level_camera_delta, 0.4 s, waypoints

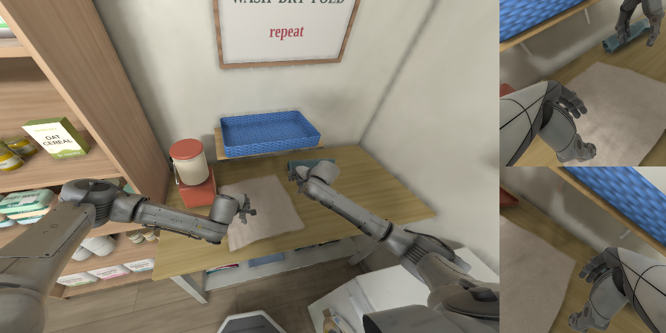R 220 625 525, -5 100 4, -21 -5 98, 65, tips 12 11 134, 25 92 136, 6 92 135, -11 92 131. L -16 650 385, 21 98 -5, -5 -4 -100, 55, tips 13 -15 134, 25 -86 136, 7 -87 135, -11 -87 132. Base. Camera 756, 0 69 73, 100 0 0

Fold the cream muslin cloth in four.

R464570515495492495492t501505500i500495500m500495500r500495500 L431538556501471520501t500500500i500500500m500500500r500500500 B500500500
